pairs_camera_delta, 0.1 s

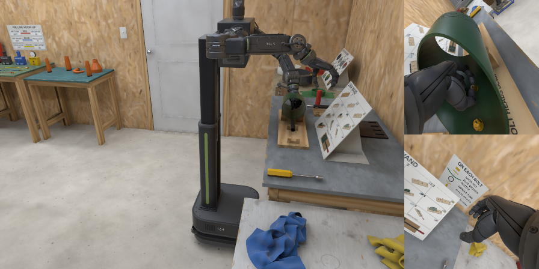R 489 -203 1182, 23 90 38, 94 -11 -31, 45, tips 12 11 105, 18 67 105, 3 68 105, -11 68 102, -23 70 92. L 541 -148 1776, 3 90 43, -7 -43 90, 1, tips 10 -29 90, 20 -48 92, 6 -37 59, -8 -34 53, -18 -34 47. Base. Camera 1595, -3 -90 -43

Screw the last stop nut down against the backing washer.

R: position x=+0 y=+0 z=+0 grip=-1 thumb thumb_x=+0 thumb_y=+0 thumb_z=+0 middle middle_x=+0 middle_y=+0 middle_z=+0 ring ring_x=+0 ring_y=+0 ring_z=+0 | L: position x=+1 y=+1 z=+1 grip=-1 thumb thumb_x=-1 thumb_y=-6 thumb_z=-1 index index_x=+0 index_y=+4 index_z=-2 middle middle_x=+0 middle_y=+0 middle_z=+0 ring ring_x=+0 ring_y=+0 ring_z=+0 little little_x=+0 little_y=+0 little_z=+0 | base forward=+0 left=+0 turn_left=+0.0
